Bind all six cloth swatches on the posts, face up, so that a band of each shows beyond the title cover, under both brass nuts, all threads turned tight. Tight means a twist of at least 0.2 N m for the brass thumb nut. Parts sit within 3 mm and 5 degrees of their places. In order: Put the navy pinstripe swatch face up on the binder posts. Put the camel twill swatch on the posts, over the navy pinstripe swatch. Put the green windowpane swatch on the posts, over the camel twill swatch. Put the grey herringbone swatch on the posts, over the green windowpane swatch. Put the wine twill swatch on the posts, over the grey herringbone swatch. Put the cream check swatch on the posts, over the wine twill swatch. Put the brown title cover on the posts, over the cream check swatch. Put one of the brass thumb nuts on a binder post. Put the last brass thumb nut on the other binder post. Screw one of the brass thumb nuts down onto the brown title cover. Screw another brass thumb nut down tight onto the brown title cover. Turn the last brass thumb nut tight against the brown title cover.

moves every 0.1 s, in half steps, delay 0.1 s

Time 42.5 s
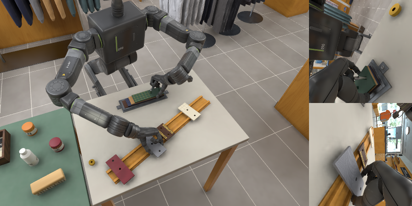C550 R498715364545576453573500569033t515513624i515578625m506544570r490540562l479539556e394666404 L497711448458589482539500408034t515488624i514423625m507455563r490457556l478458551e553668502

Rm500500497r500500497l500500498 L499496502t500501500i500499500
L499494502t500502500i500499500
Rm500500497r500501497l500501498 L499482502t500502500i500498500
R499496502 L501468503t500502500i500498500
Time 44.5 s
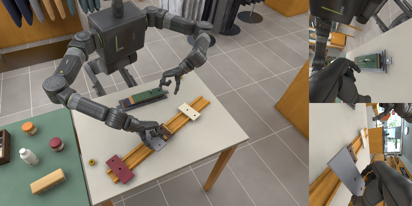C550 R498697365545577454572500570033t515514624i515579625m506545563r490542556l478542551e393658404 L515696435484588454593498464045t515494625i515413625m507456574r490460566l479461559e564660518

R498428566500474504500 L527502483497464501500
R499454582500466504500e497480501 L527500481496462500500
R496478587502464505500e497488501 L527498481496462498500
R497488592502462505500 L527500483497462501500
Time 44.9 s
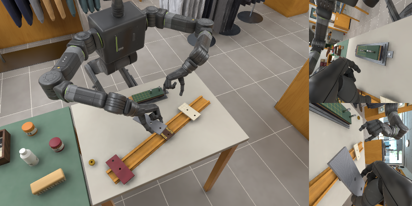C550 R498687380551578464555502583033t515514624i515579625m506545563r490542556l478542551e391654404 L521696431497587450599497489045t515494625i515413625m507456574r490460566l479461559e566659522

R497494592501462507500 L525502482497462501500
R499494591501464507500 L525500482497464501500
R499494591501464507500 L527500481498464499500
R498492592502462505500e520496498 L527500481497462501500
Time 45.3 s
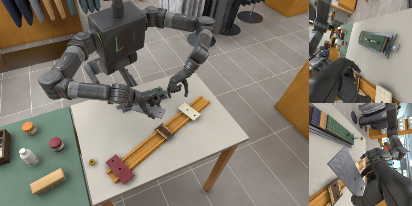C550 R497686399555581479532503595033t515514624i515579625m506545563r490542556l478542551e393654404 L527697426510586450599498516045t515494625i515413625m507456574r490460566l479461559e567658525

R497492590502462505500e518492499 L526500480497462501500
R498492592502462505500 L526502480497462501500
R499494591501464507500 L528508479498462499500e498480499
R499492591501464507500 L528514479496464498500e497480497
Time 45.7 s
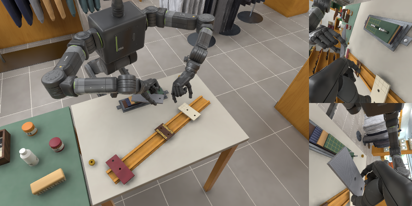C550 R497685418555583494506503600033t515514624i515579625m506545563r490542556l478542551e397653404 L533698422522586453591499541045t515494625i515413625m507456574r490460566l479461559e568654526

R497492590502462505500 L532524476496462498500e495482491
R499494591502462505500 L532534476497462501500
R499494591502462505500 L529538477497466501500
R499492591501462507500 L523536481498476499500
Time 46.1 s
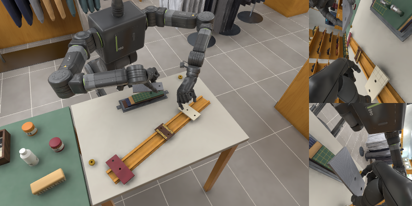C550 R497684436552585509479502598033t515514624i515579625m506545563r490542556l478542551e405652404 L540704417533585459578500563045t515494625i515413625m507456574r490460566l479461559e566652524

R499492582502468505500e549492503 L515526489498486499500
R498494566500474504500 L506512496500494500500
R498496540501484503500
R499496519
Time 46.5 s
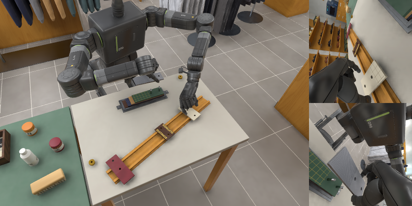C550 R496684450546587519461500592033t515514624i515579625m506545563r490542556l478542551e413651404 L542708415536585461573500568045t515494625i515413625m507456574r490460566l479461559e566653522

R500498506 L499496502
R499498502
hold
hold
hold
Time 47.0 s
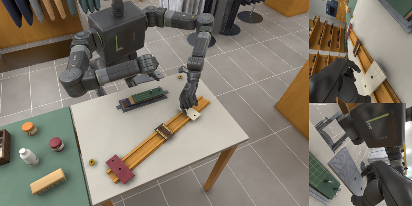C550 R496684451546587520461500592033t515514624i515579625m506545563r490542556l478542551e414651404 L542708415536585461573500568045t515494625i515413625m507456574r490460566l479461559e566653522

hold
R498498499
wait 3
R500526496502500496500
R502554490503500493500
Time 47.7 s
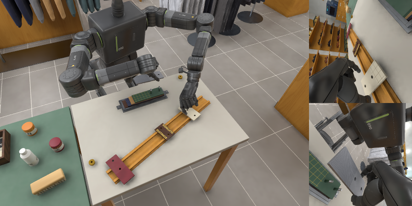C550 R496684450546586520461500592033t515514624i515579625m506545563r490542556l478542551e413652404 L542708415536585461573500568045t515494625i515413625m507456574r490460566l479461559e566653522

R502570486504500491500e484544496
R502564486504500491500e484536498 L497498501
R499548491503500493500
R498530499
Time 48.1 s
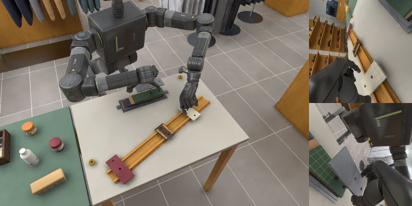C550 R497697447551583522461499592033t515514624i515579625m506545563r490542556l478542551e410660404 L542708415536585461573500568045t515494625i515413625m507456574r490460566l479461559e566653522

R499514502
R499510502
R501506503
R502506505
